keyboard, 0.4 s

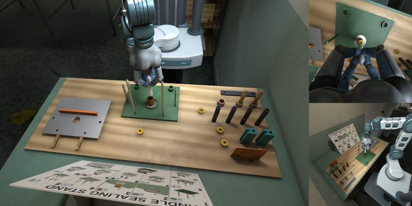R -50 482 489, 0 100 0, 79 0 -61, 13, tips 0 -14 157, 15 0 158, 0 17 157, -17 0 157. Base. Camera 1500, -4 78 62, 100 6 0

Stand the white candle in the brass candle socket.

> a2 f5 s1 x13
